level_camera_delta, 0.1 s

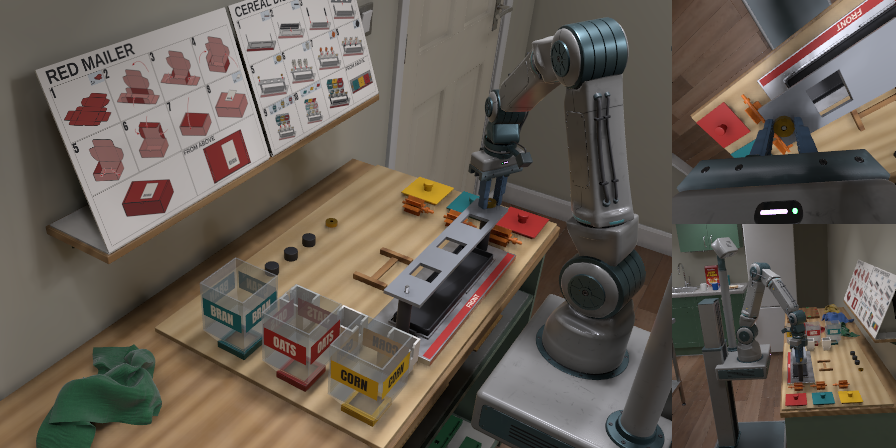R 370 810 1392, 0 100 0, -89 0 -46, 29. Base. Camera 967, 2 54 84, 100 -4 0

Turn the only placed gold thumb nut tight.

R499500500500499500512 B500500500
